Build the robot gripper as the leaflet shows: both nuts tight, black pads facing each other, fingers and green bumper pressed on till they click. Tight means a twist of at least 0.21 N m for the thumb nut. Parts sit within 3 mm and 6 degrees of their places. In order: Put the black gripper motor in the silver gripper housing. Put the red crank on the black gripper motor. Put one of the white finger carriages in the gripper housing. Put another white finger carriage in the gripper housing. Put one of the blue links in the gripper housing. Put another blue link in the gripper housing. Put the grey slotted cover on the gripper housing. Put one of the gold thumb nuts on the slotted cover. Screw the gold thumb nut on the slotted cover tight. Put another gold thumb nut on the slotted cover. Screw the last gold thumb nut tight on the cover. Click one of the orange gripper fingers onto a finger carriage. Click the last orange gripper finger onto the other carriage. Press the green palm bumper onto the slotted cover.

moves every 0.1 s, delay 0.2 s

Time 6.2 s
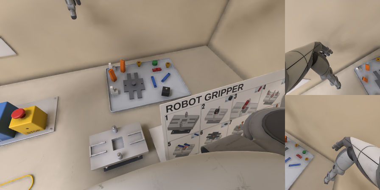C554 R563530380500600500469500595104t509490633i526612635m507613635r489543572e628527313 L441542372500600500531500405104t509510633i525388635m506387635r489387631e382521295

R499473498e496480505 L499474498e502478501
R499476499e497481505 L499476498e502480502
R500477499e498480503 L499476499e501479502
R500476498e499478502 L500476499e502478501
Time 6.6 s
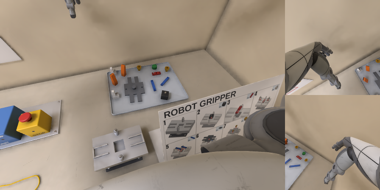C554 R563528380500600500469500595104t509490633i526612635m507613635r489543572e627526314 L441540371500600500531500405104t509510633i525388635m506387635r489387631e382520295

R499477498e498480502 L500477498e501479501
R499479498e499482503 L499480498e501482501
R499478499e499481503 L499479499e501481501
R499478499e499480502 L499479499e501481501
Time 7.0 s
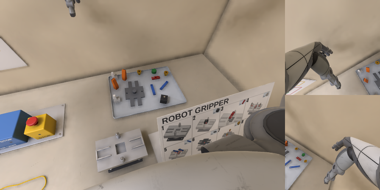C554 R563528380500600500469500595104t509490633i526612635m507613635r489543572e627527314 L441540372500600500531500405104t509510633i525388635m506387635r489387631e382520295

R499479498e499481502 L499479498e501481501
R500480498e499482502 L499480498e501482501
R500480498e499482502 L499480498e501482501
R499480498e499482502 L499481498e501482501
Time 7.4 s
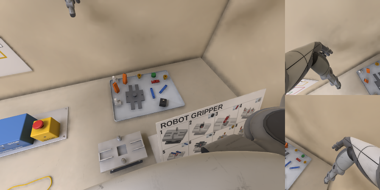C554 R563528380500600500469500595104t509490633i526612635m507613635r489543572e627527314 L441540372500600500531500405104t509510633i525388635m506387635r489387631e382520295

R499480498e499482502 L499481498e501482502
R499478498e498481503 L500478498e502480502
R499478498e498481503 L500478498e502481502
R499479498e498481503 L499479498e501481501
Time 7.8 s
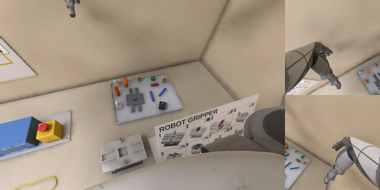C554 R563529380500600500469500595104t509490633i526612635m507613635r489543572e627527314 L441541371500600500531500405104t509510633i525388635m506387635r489387631e382520295

R499480498e499482502 L499480499e501482501
R499480498e499482502 L499480499e501482502
R499478498e498481503 L499478498e501480502
R499477499e498479503 L499477498e501479501
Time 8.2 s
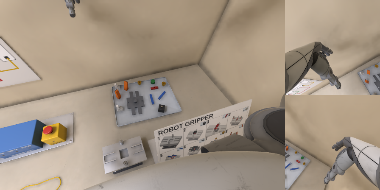C554 R563529380500600500469500595104t509490633i526612635m507613635r489543572e627526314 L441540372500600500531500405104t509510633i525388635m506387635r489387631e382520295

R500478498e498480503 L499478498e501480501
R500481498e500481501 L499482498e501482501
R499485498e501483500 L500486498e500485501
R499490498e500489501 L499491498e500491502
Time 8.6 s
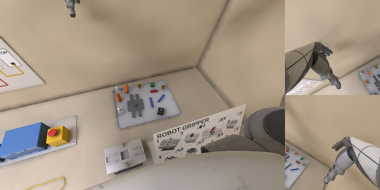C554 R563529380500600500469500595104t509490633i526612635m507613635r489543572e627527313 L441540372500600500531500405104t509510633i525388635m506387635r489387631e382521295

hold
hold
hold
hold
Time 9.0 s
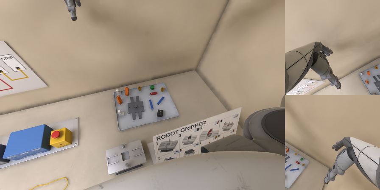C554 R563531380500600500469500595104t509490633i526612635m507613635r489543572e628528313 L441543372500600500531500405104t509510633i525388635m506387635r489387631e381523295

L500498498
Rt501504501i500498501m500498500 L498499496
Rt501507501i500494501m500494500 L493503491
Rt502510500i500491500m500491500 L485508484
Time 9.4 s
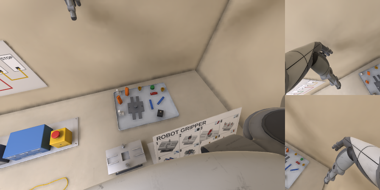C554 R563531380500600500469500595104t509490633i526612635m507613635r489543572e628528313 L441542371500600500531500405104t509510633i525388635m506387635r489387631e381523295

Rt502510500i500492499m500490500 L474516474
Rt502510500m500490500 L464523465
Rt502510500i500495499m500490500 L458527458
Rt502510500i500493500m500489500 L455529454
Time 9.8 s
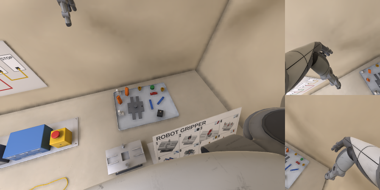C554 R563531380500600500469500595083t511502634i526601636m506602635r489543572e627528313 L433548364500600500531500405104t509510633i525388635m506387635r489387631e370528286

Rt502511500i500490500m500489500 L455530453e460515444
Rt501504500i500490500m500490500 L455531453
Rt500503500i500494500m500495500 L455531453
Rt500502500i500495500m500497500 L454531453
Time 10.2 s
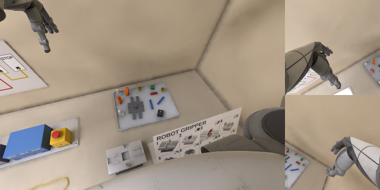C554 R564530380500600500469500595059t513515634i526592635m506588635r489543572e628528313 L415560346500600501531501405104t509510633i525388635m506387635r489387631e354535263

Rt500503500i500495500 L454531453
Rt500509499i500494500m500494499r500500499 L457529456
Rt500500501i500499500m500499500r500500499 L468520467
Rt500505500i500497500m500498500 L480513479
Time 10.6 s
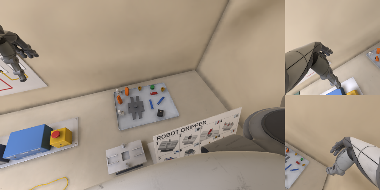C554 R564530380500600500469500595050t513517634i526584635m506584635r489543572e628528313 L397574326500600500531500405104t509510633i525388635m506387635r489387631e345536231

Rt500497500i500501500m500502500r500500501 L486510486e499509480
Rr500500501 L487510487e496531484
L486510485e496547487
Re499502502 L484510483e498555488
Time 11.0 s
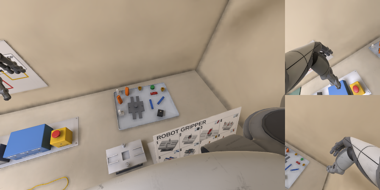C554 R563530381500600500469500595046t514520634i526582635m506582635r489543571e628528314 L388580318500600500531500405104t509510633i525388635m506387635r489387631e344539218

L479513478e503579489
L473518472e510589482
L472520470e513564473
L476517474
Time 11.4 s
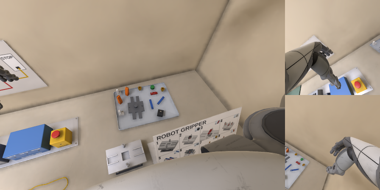C554 R564530380500600500469500595049t513518634i526583635m506583635r489543572e628528314 L380585310501600501530501405104t509510633i525388635m506387635r489387631e346568211

L485511482
L494505492
hold
L500499500
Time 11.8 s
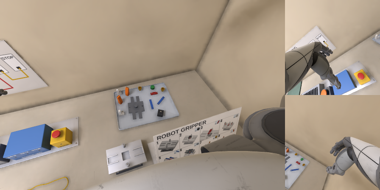C554 R564530381500600500469500595049t513518634i526583635m506583635r489543572e628529314 L372591301501600500531500405104t509510633i525388635m506387635r489387631e350577201

L500499499
hold
hold
R501498496 L501499497e498491497
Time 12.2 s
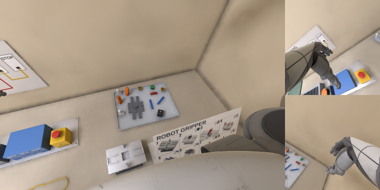C554 R563531381500600500469500595049t513518634i526583635m506583635r489543572e628529314 L372591301500600500531500405104t509510633i525388635m506387635r489387631e349576201

Le497486495
L501499498
R500499498
hold
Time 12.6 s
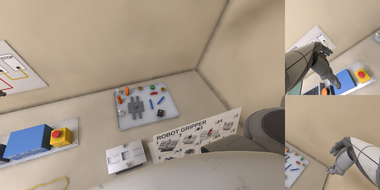C554 R564530380500600500469500595049t513518634i526583635m506583635r489543572e628528314 L372591301500600500531500405104t509510633i525388635m506387635r489387631e349573199

hold
B499500502
B496498509
B491496520
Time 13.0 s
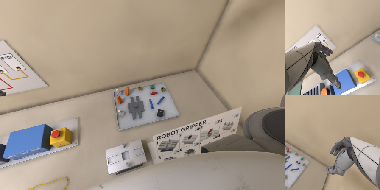C554 R564530380500600500469500595049t513518634i526583635m506583635r489543572e628528313 L372591301500600500531500405104t509510633i525388635m506387635r489387631e349572199

B486494531
B481492541
B477490551
B473488560
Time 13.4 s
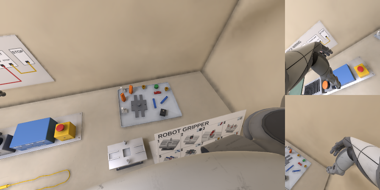C554 R564530379500600500469500595049t513518634i526583635m506583635r489543572e629528313 L372591301500600500531500405104t509510633i525388635m506387635r489387631e349572198

B470486568
B468485573
B466484578
B465483581
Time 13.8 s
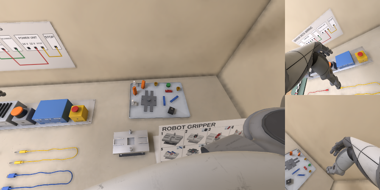C554 R564530380500600500469500595049t513518634i526583635m506583635r489543572e628528313 L372591301500600500531500405104t509510633i525388635m506387635r489387631e349573199

B464483582
B465483581
B465484579
B467484575
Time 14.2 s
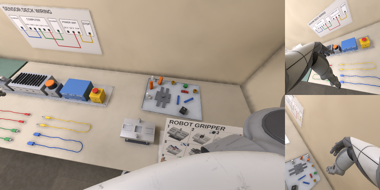C554 R564530380500600500469500595049t513518634i526583635m506583635r489543572e628528314 L372591301500600500531500405104t509510633i525388635m506387635r489387631e349573199

B469486569
B473487562
B476489555
B480491546
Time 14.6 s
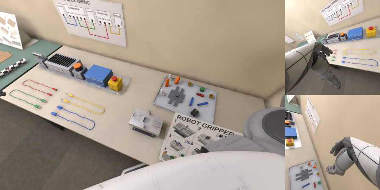C554 R563530380500600500469500595049t513518634i526583635m506583635r489543572e628528314 L372591301500600500531500405104t509510633i525388635m506387635r489387631e349573200

B484494535
B489496524
B495498512
hold
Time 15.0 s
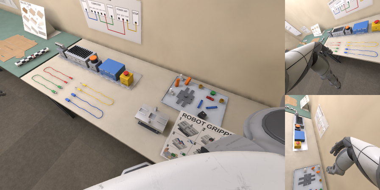C554 R563530380500600500469500595049t513518634i526583635m506583635r489543572e628528315 L372591301500600500531500405104t509510633i525388635m506387635r489387631e348573200

hold
hold
R500500497500501501500
R500502496498503502500
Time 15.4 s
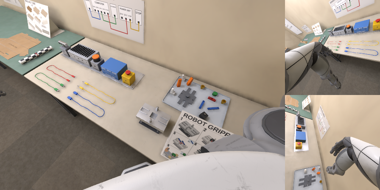C554 R563530380500600499469501595049t513518634i526583635m506583635r489543572e628528313 L372591301500600500531500405104t509510633i525388635m506387635r489387631e349573199

R498507497496505504500
R496512499494508506500e500502501
R495517501492511508500e501501499
R494520500490514510500e502503498
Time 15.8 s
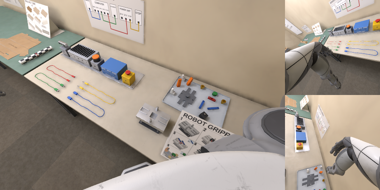C554 R562533380495600494476504597049t513518634i526583635m506583635r489543572e628529314 L372591301500600500531500405104t509510633i525388635m506387635r489387631e349573199

R494524499488517512500e502506499
R494527498486521514500e503506498
R494531498484524515500e503505497
R495534499482527515500e503505497
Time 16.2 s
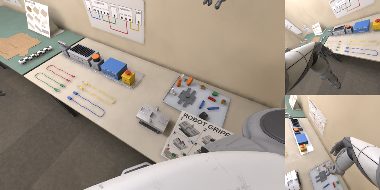C554 R559543379475595481499519598049t513518634i526583635m506583635r489543572e630530312 L372591301500600500531500405104t509510633i525388635m506387635r489387631e349573199

R496536499480531515500e503505497
R498538499478534514500e504505496
R500541498477537514500e504505495
R503543497475540513500e505506494
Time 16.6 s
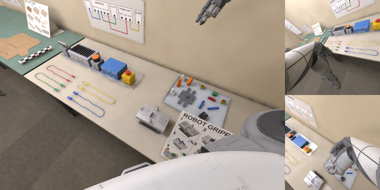C554 R555558379445579473532549581049t513518634i526583635m506583635r489543572e631532310 L372591301500600500531500405104t509510633i525388635m506387635r489387631e349573199

R506545495474543511500e505507494
R509547495473546509500e505506494
R513549493471547508500e504506495
R517550490470549506500e505505493
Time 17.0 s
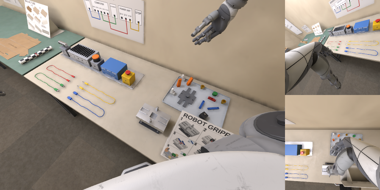C554 R556576378421560490556578527049t513518634i526583635m506583635r489543572e634534307 L372591301500600500531500405104t509510633i525388635m506387635r489387631e348572199

R520550487470550503500e505506493
R522550484470550501500e504505494
R525549480469549500500
R527547476469549498500
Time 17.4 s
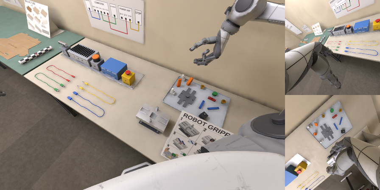C554 R564598375422558524543577452049t513518634i526583635m506583635r489543572e636535303 L372591301500600500531500405104t509510633i525388635m506387635r489387631e348573199

R527544473470548496500
R526542471470546494500
R526538469471544493500
R525534467473541493500
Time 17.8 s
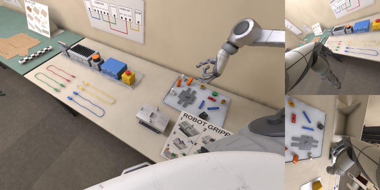C554 R577618366450577540494543410049t513518634i526583635m506583635r489543572e638536299 L372591301500600500531500405104t509510633i525388635m506387635r489387631e348572199

R523529467475539493500
R520525468476535492500
R518521470478532492500
R515517473481528493500
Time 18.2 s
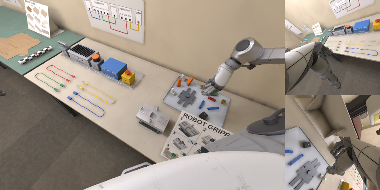C554 R588632352480594528445513417049t513518634i526583635m506583635r489543572e640537296 L372591301500600500531500405104t509510633i525388635m506387635r489387631e348572199

R513514476484524494500
R511511479487520495500
R508508483489515496500
R505505488492511497500
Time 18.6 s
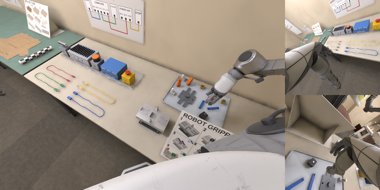C554 R594639341496600508419502441049t513518634i526583635m506583635r489543572e641536294 L372591301500600500531500405104t509510633i525388635m506387635r489387631e348572199

R503502493496506498500
R502500496499503499500
hold
R499499499500500500500
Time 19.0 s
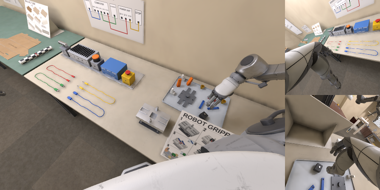C554 R596641338500600500413500450049t513518634i526583635m506583635r489543572e641536293 L372591301500600500531500405104t509510633i525388635m506387635r489387631e348572200

R499499499
R500500499
R500507499
R500516499e499512507
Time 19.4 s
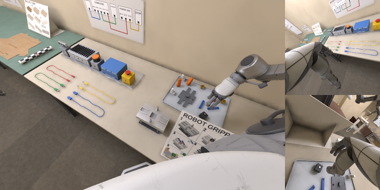C554 R596641337500600500413500451049t513518634i526583635m506583635r489543572e641536293 L372591301500600500531500405104t509510633i525388635m506387635r489387631e348572200

R500529499500499500500e498521511
R500540500
R499543500
R499538500
